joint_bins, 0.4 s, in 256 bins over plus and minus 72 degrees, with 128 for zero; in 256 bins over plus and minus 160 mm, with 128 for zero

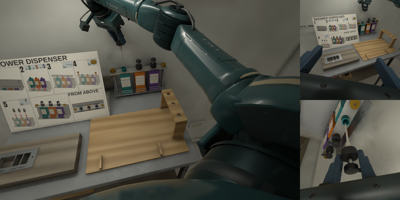R joints 98 23 -81 42 -121 104 -91, 646 -348 300, 11 -43 -90, 97 24 1, 32. L joints -31 52 85 133 -47 82 -33, 262 330 405, 62 -72 -32, -79 -59 -18, 110. Torso joints 482. Base. Head -40 44. Camera 92 -53 534, 55 -46 -69, -64 -77 0

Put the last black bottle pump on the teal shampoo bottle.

123 132 128 134 129 124 132 0 128 128 128 128 128 128 128 255 128 128 128 128 128 128
